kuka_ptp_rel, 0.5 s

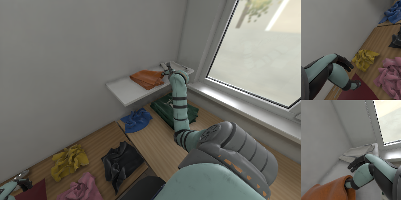R joints 22 20 38 119 29 -89 107, 482 -525 1237, 94 8 -34, 8 -100 -3, 32, tips 13 17 105, 18 62 105, 3 62 105. L joints 41 81 -58 137 59 -71 86, 373 241 1054, 0 0 -100, -98 20 0, 36, tips 13 -15 104, 17 -64 105, 3 -63 105. Torso joints 392. Base. Head -40 40. Camera 65 -55 1533, 58 -49 -65, -64 -77 1

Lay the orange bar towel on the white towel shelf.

R: PTP_REL {A1 -3.73, A2 -1.18, A3 3.72, A4 9.58, A5 6.88, A6 -7.98, A7 1.55}
R: GRIP(32.6)
L: PTP_REL {A1 0.00, A2 -0.10, A3 -0.03, A4 -0.09, A5 -0.02, A6 -0.02, A7 -0.02}
L: GRIP(36.2)
